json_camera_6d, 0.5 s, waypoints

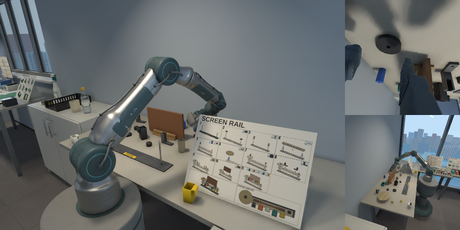R 138 83 1293, -34 61 71, -82 17 -54, 67. Base. Camera 588, -7 -94 -34
{"arm": {"position": [0.138, 0.083, 1.293], "rotation": [0.451, 0.774, -0.444, -0.824, 0.170, -0.540], "gripper": 0.067}, "base": [0.000, 0.000, 0.000]}

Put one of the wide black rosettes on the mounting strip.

{"arm": {"position": [0.124, 0.117, 1.338], "rotation": [0.442, 0.781, -0.442, -0.829, 0.167, -0.534], "gripper": 0.067}, "base": [0.000, 0.000, 0.000]}
